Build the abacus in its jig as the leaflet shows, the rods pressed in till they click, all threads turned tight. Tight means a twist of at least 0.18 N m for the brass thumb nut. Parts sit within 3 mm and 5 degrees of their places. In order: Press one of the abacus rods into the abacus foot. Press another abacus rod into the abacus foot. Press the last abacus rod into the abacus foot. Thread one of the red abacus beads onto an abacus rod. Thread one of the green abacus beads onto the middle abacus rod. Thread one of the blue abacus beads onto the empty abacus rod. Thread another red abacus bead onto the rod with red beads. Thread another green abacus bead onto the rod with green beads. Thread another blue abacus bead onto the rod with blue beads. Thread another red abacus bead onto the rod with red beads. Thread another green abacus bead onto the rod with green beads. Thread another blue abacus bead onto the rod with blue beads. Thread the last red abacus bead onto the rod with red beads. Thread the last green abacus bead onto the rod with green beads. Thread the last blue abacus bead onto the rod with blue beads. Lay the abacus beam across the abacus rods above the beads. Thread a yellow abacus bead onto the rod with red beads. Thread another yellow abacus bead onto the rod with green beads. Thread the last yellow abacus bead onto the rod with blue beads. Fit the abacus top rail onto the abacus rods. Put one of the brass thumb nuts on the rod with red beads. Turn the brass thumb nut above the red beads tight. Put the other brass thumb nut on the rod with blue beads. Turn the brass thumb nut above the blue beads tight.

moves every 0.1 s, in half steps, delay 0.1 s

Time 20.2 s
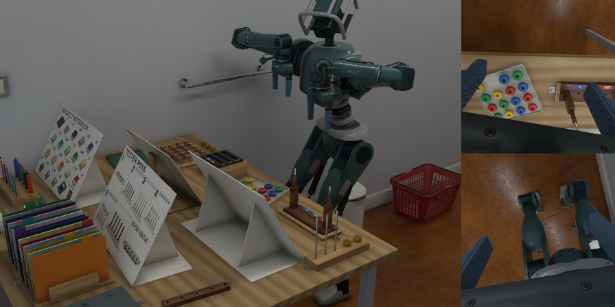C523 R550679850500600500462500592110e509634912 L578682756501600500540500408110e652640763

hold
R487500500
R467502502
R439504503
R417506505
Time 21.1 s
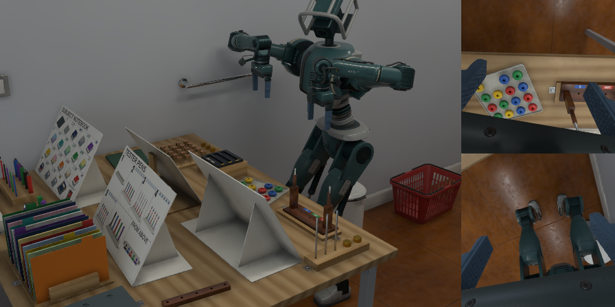C523 R523681851500600500462500592110e504640923 L578682756501600500540500408110e652640763

R396506506
R395508504
R397508504e498504511
R395508504
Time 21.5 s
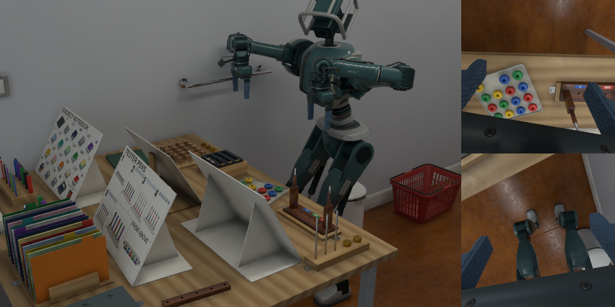C523 R501682852500600500462500592110e503642926 L578682756501600500540500408110e652640763

R397506504
R395506504500500500500
R399508503
R401508502
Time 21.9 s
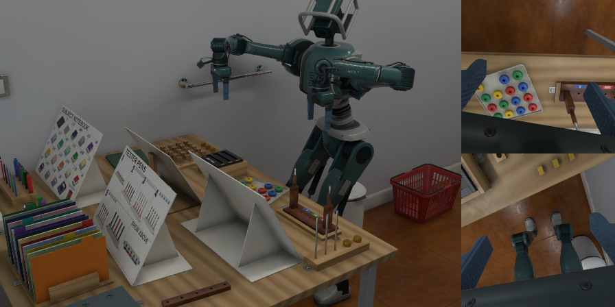C523 R482683854500600500462500592110e503643925 L578682756501600500540500408110e652640763

R413506502
R432504501
R460502500
R482500498
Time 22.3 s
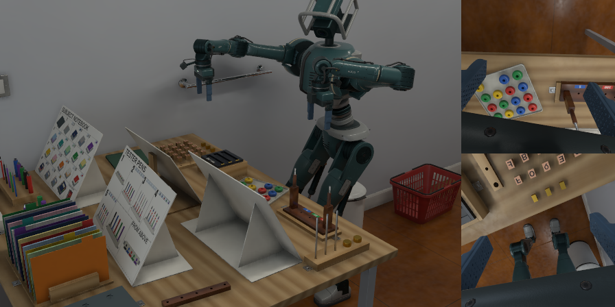C523 R466684854500600500462500592110e504644918 L578682756501600500540500408110e652640763

hold
hold
R500500500
hold
hold
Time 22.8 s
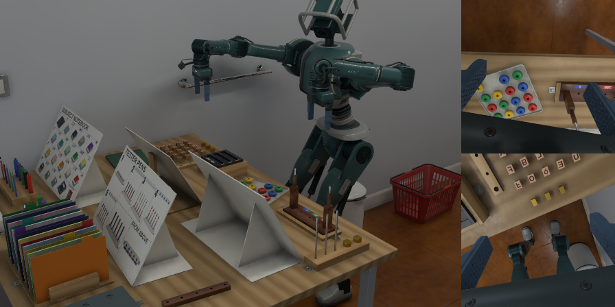C523 R464684854500600500462500592110e504644916 L578682756501600500540500408110e652640763

B502503502
B505509506
B508516511
B511521515
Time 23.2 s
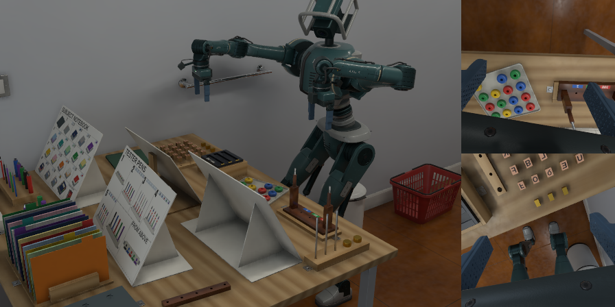C523 R465684849500600500460500592110e503644911 L580682752501600500541500409110e654640760

B513526518
B516530521
B517534523
B519536525
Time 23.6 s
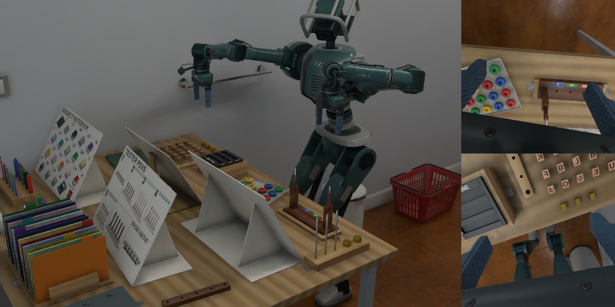C523 R466684826500600500455500589110e502644891 L587682737501600500546500411110e660640749

B519537526
B519538526
B519538526
B518536525
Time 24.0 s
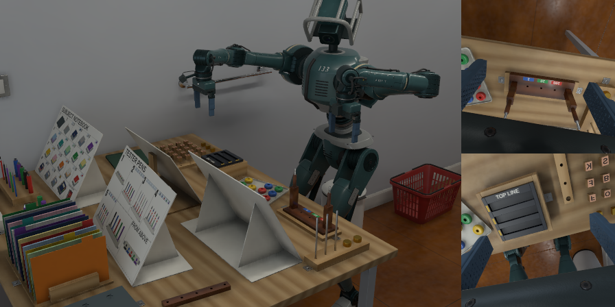C523 R470685802500600500449500586110e501644872 L596682720501600500552500415110e667640739

B517532523
B515529520
B513525517
B510520514
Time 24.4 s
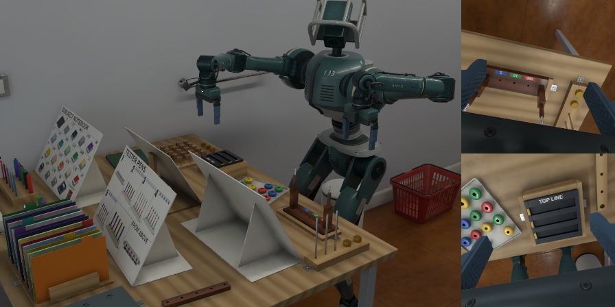C523 R475685778500600500444500583110e501644849 L606682705501600500557500418110e676640728

B507514510
B504507506
B503503503
B505505504
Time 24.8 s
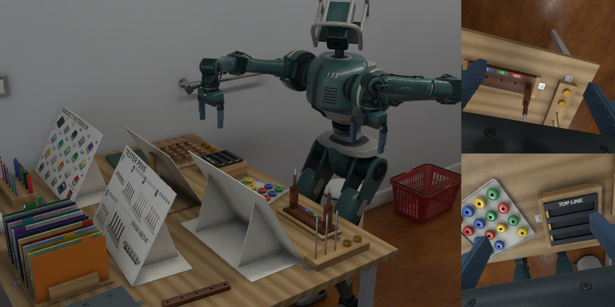C523 R478684768500600500442500581110e502644838 L611682699500600500559500420110e681640723

B510512509
B516519515
B521525520
B525530524
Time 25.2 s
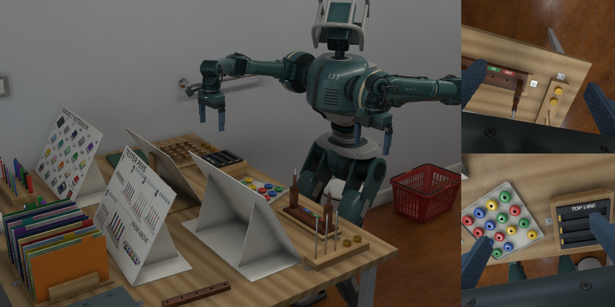C523 R479684758500600500439500579110e501644830 L614682692501600500562500421110e683640719

B528534527
B530536529
B530537530
B530537529
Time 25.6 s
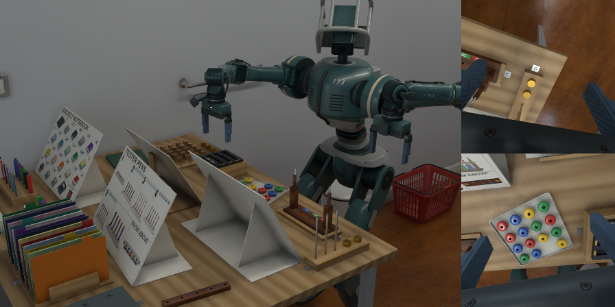C523 R485684729500600500433500574110e501644804 L625682674501600500568500427110e690640707

B529536528
B528534527
B524529524
B520524519
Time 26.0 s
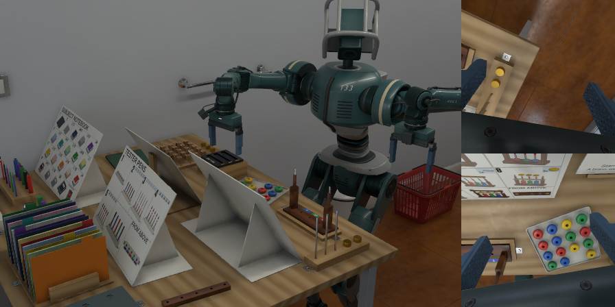C523 R493685700500600500427500569110e504644776 L637683657500600500574500432110e700640695

B515518514
B510511509
hold
hold
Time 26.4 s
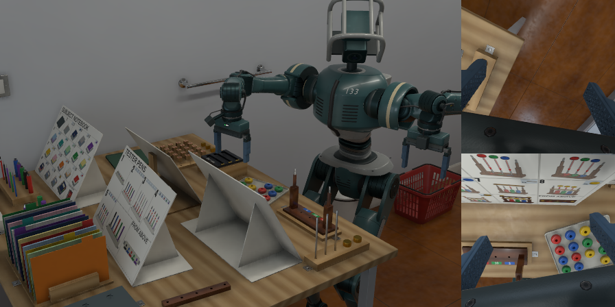C523 R498685686500600500425500566110e506644760 L643683649500600501576500435110e706640688

hold
hold
hold
hold
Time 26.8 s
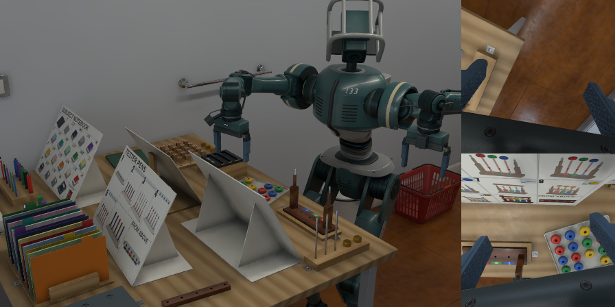C523 R497684687500600500425500566110e506644761 L643682649501600500576500435110e706640688

hold
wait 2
L499502496501504504500
L495506493500510506500
L493510488500514511500
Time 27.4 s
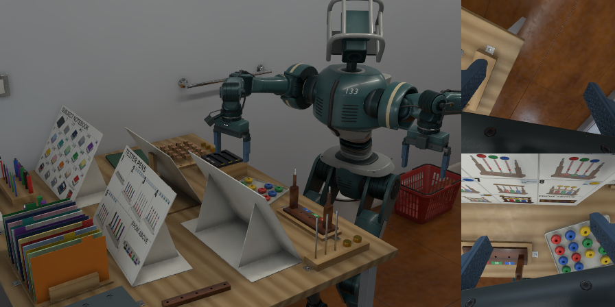C523 R497684687500600500425500566110e506644761 L643683649499600501575501434110e706641688

L490512484501518515500
L485516482500524517500
L480518480499530520500
L470520477497534522500e497546486
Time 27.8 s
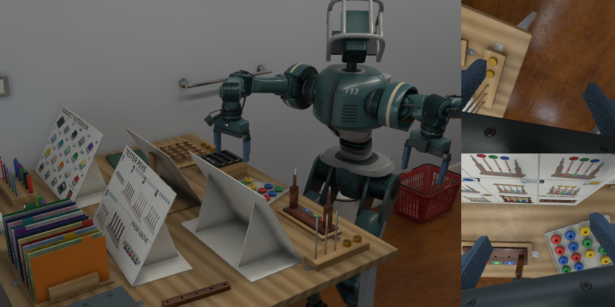C523 R497684687500600500425500566110e506644761 L641685646490600502566508425110e707646687

L463522473496540525500e490556478
L451524471493546526500e483558476
L441522473489550528500e479556471
Re500498500 L428518473484554527500e467554467
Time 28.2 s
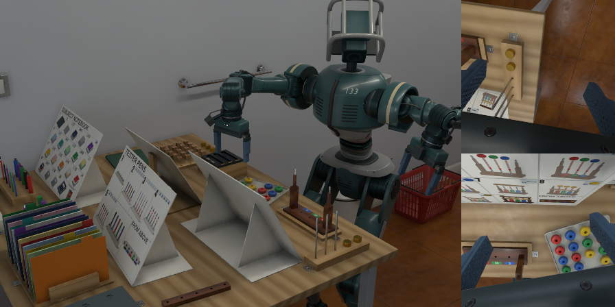C523 R498684687500600500425500566110e506644761 L633690641474596504540515410110e705657683

L416514473480560527500e456546461
L402508476475566526500e446538458
L396504483470568524500e440532458
L391498488467570521500e434520458
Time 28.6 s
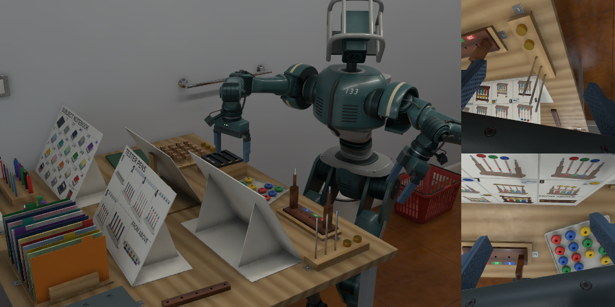C523 R497684687500600500425500566110e506644761 L614693635457590507490503401110e692668673

L391494499466574517500e427504456
L396492508465576510500e424494460
L408494516465578502500e423484464
L420494521466580495500e423470469
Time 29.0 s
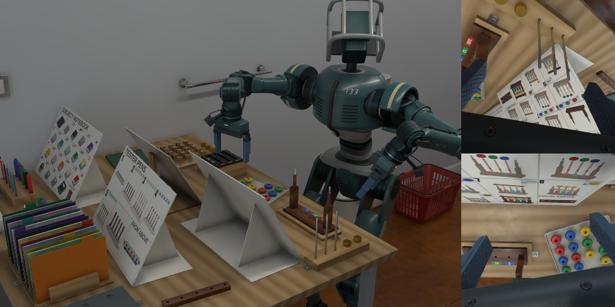C523 R497685687500600500425500566110e506645761 L594692635453587511447481417110e681669666

L438494523469576490500e431456474
L453492522470574488500e437452480
Re501498502 L466490519471572485500e442448487
L475488513472568482500e446444492
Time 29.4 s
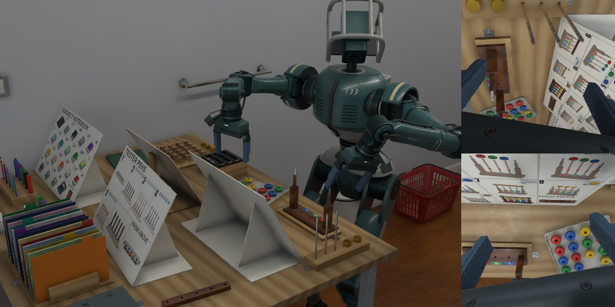C523 R497685687500600500425500566110e506645761 L580691639465593514411472463110e666661661

L485486505475560479500e450444497
L492480501478554480500e456442501
L497478497480548480500e462442506
L501476496483540483500e469448507
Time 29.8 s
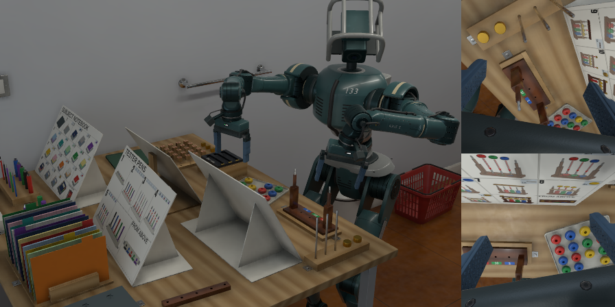C523 R497685687500600500425500566110e506644761 L576688641484598509402483511110e655649660

L504476492484534485500e476454509
L505478492486528486500e482462509
L505480492489522487500e484468508
L506484494492516490500e488476507
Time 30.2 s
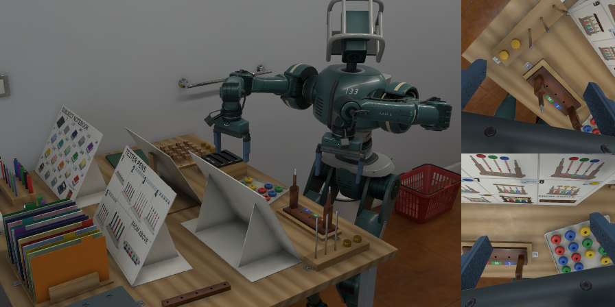C523 R497684687500600500425500566110e506644761 L577683639497600500407497537110e650640662

L503490497495510493500e493488505
L501494497499506496500e497492503
hold
hold
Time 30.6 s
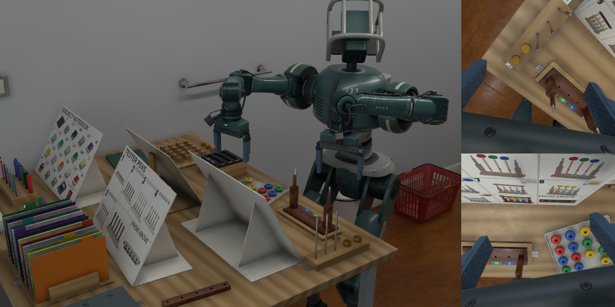C523 R497684687500600500425500566110e506644761 L578680638502600496411504545110e648636663

hold
hold
L501522502500500500460
L500546500500500500460
L500570500500498500460
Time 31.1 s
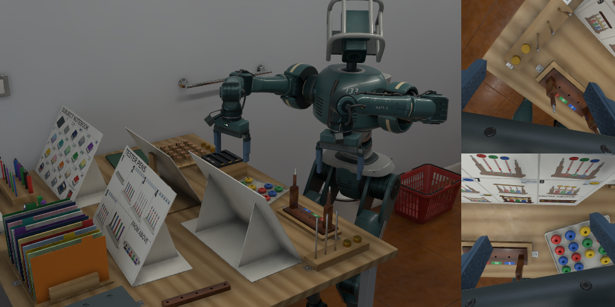C523 R497684687500600500425500566110e506644761 L578682639502600496411504545109e648637663

L500578500501498502460
L500574500501500502460
L500556500500500500460e503518497
L500532500500500500460e502506499
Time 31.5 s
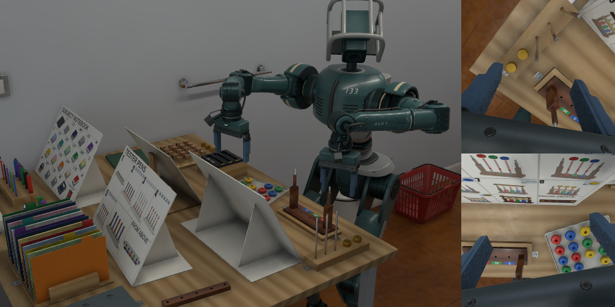C523 R497684687500600500425500566110e506644761 L578697639502600497411503545073e649643661

L498510501500500500462
hold
hold
hold
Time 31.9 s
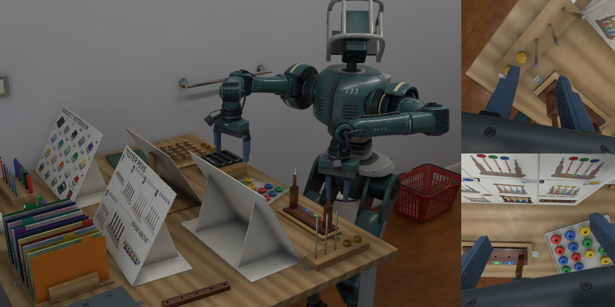C523 R497684687500600500425500566110e506644761 L578701639502600497411503545037e649644661

hold
L502520499
L504540499
L506554498
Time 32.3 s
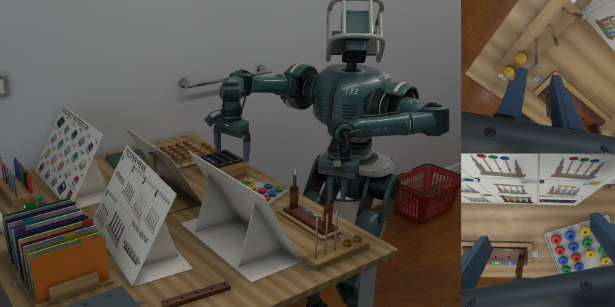C523 R497684687500600500425500566110e506644761 L578702639502600497411503545026e649645661

L503554497
L501552497
L501544497
L500526500
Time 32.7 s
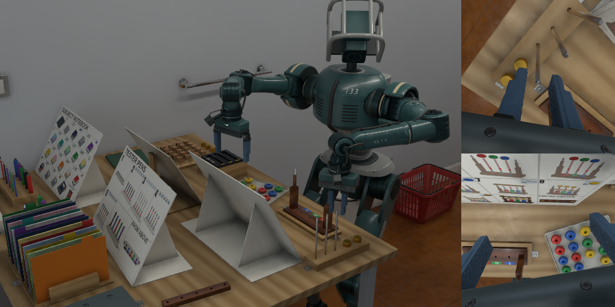C523 R497684687500600500425500566110e506644761 L579713638502600497411503545026e650650660

L500510500
hold
L500500500498500501474
L500500500
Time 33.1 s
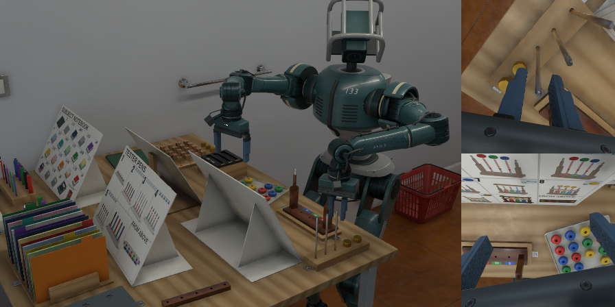C523 R497684687500600500425500566110e506644761 L579716638502600497411503545026e650651659

hold
hold
hold
hold
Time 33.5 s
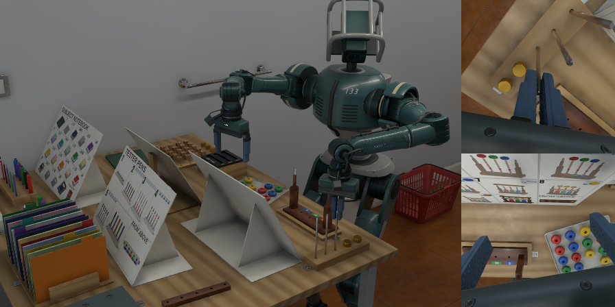C523 R497684687500600500425500566110e506644761 L579716638502600496411503545005e650651659

hold
hold
L500476500e501484502
L498452505e501474504
L493430522e499470504
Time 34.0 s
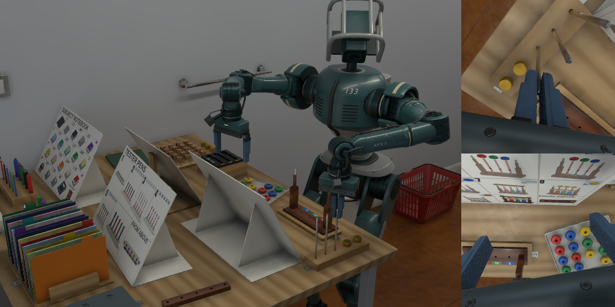C523 R497684687500600500425500566110e506644761 L579713638502600496411503545005e650650660

L485426542502500499500e496468506
L475436566503500501500e489468506
L471458589e483474506
L469478603e481482505
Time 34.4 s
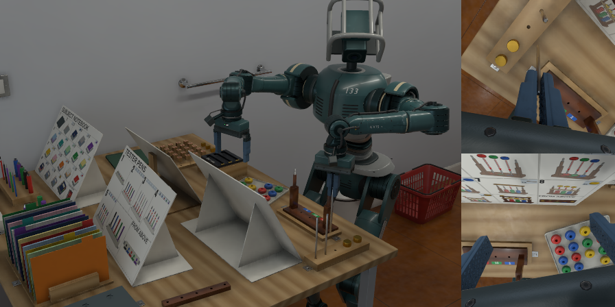C523 R497684687500600500425500566110e506644761 L575700648501600497411502545005e649643661

L471490606503500501500e472486504
L476498609504500501500e472488504
L482506609e472490504
L488512609e470494505
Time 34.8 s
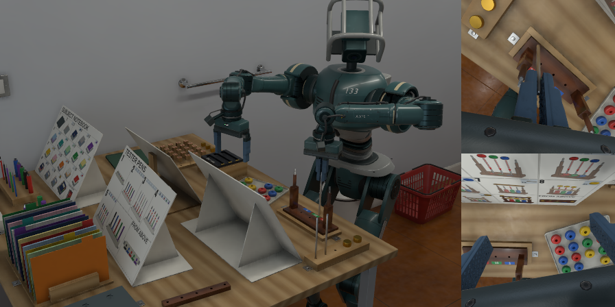C523 R497684687500600500425500566110e506644761 L569698671500600498411501545005e644640662

L492520607503500501500e466496506
L491528603e460500506
L489536593504500501500e453504506
L482540566
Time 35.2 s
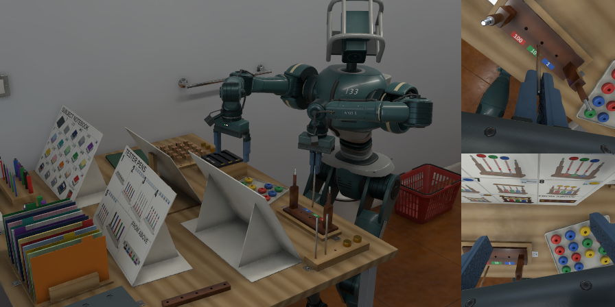C523 R497684687500600500425500566110e506644761 L567703692500600499411500545005e637639663

L476538539
L482524515
L492510503
hold
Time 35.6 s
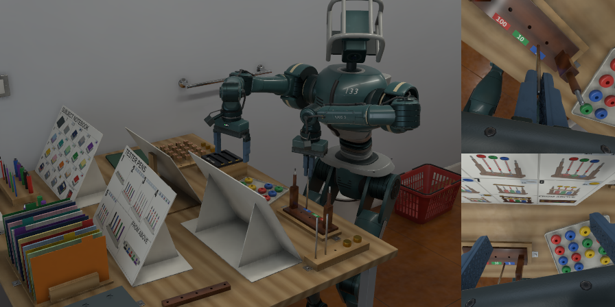C523 R497685687500600500425500566110e506644761 L563709700500600500411500545005e628641664

hold
L488504502
L478508504
L478512504
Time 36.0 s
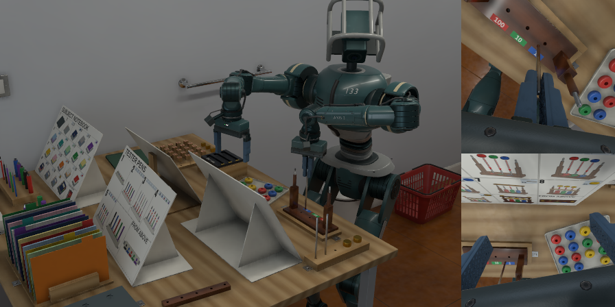C523 R497684687500600500425500566110e506644761 L561710700500600500411500545005e626642664

L484514502
L492516501
L496516501
L500510500
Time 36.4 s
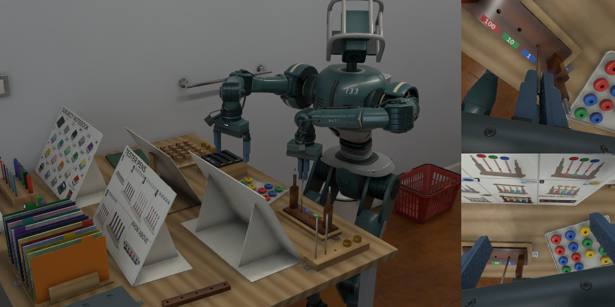C523 R497684687500600500425500566110e506644761 L559713700500600500411500545005e624643665

hold
hold
hold
L500508500
L498518501
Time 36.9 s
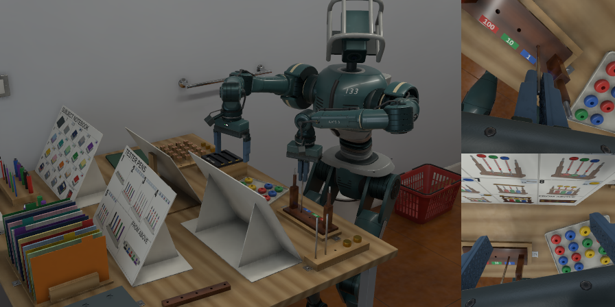C523 R497684687500600500425500566110e506644761 L559714700500600500411500545005e624644665

L498524501
L500522500
L500518500
L500518500502500499500
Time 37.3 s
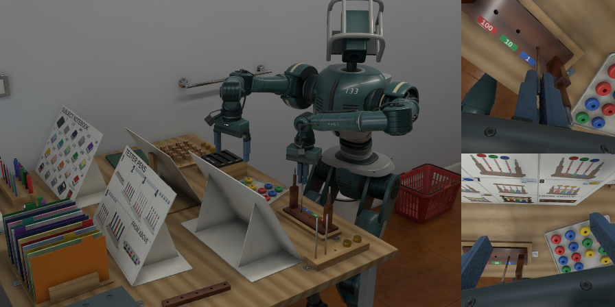C523 R498684687500600500425500566110e506644761 L559716700500600500411500545005e623645665

hold
hold
L502506499
L502498499
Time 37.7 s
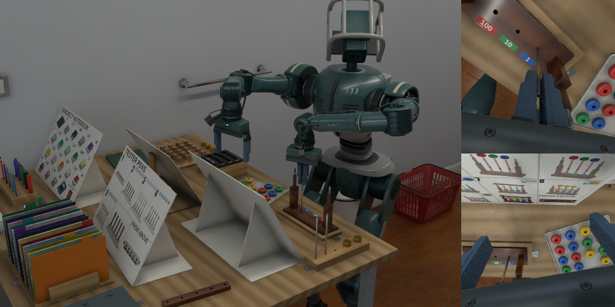C523 R498684687500600500425500566110e506644761 L559717700500600500411500545005e623646665

hold
L500498500
hold
hold
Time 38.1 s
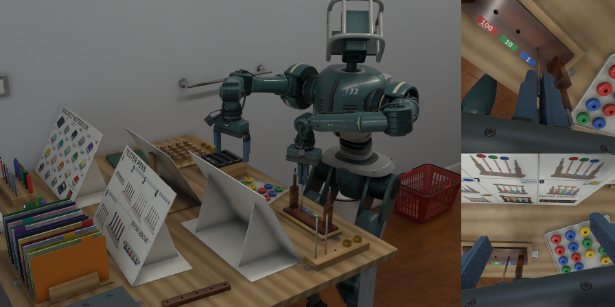C523 R497684687500600500425500566110e506644761 L559717700500600500411500545005e623646665

L500498500500500500515
hold
L500500500
hold
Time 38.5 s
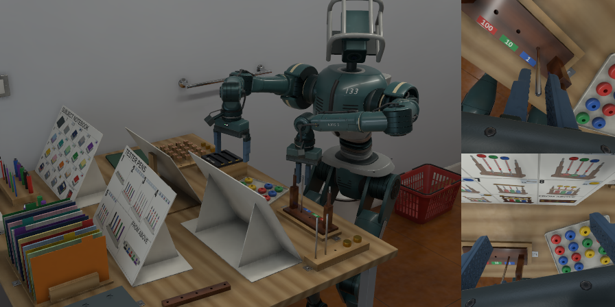C523 R497684687500600500425500566110e506644761 L559716700500600500411500545020e623646665

L500498500
L500478500e503482503
L501454496e508472504
L504436477e522468501
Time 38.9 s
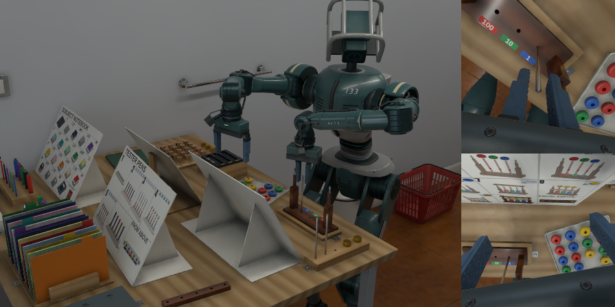C523 R497685687500600500425500566110e506644761 L559713700500600500411500545020e623645665

L509430454500500500506
L513444425497500499500
L514464405
L517484394
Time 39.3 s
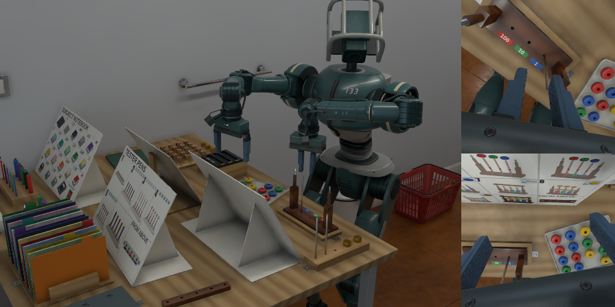C523 R497684687500600500425500566110e506644761 L561700686500600499411501545026e632639664

L518494391497500499500e542504491
L518502391
L518504391
L518508391
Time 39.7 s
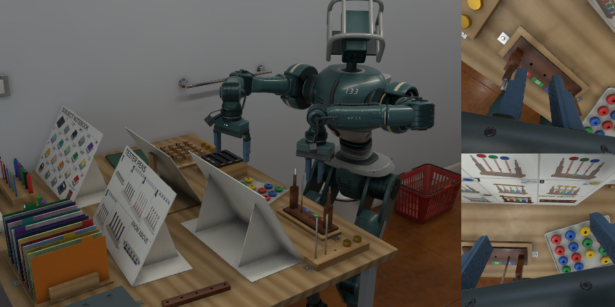C523 R497684687500600500425500566110e506644761 L564700666501600499411502545026e638641662

L517508389497500499500
L518510391e506508498
L518512398496500499500
L513508414
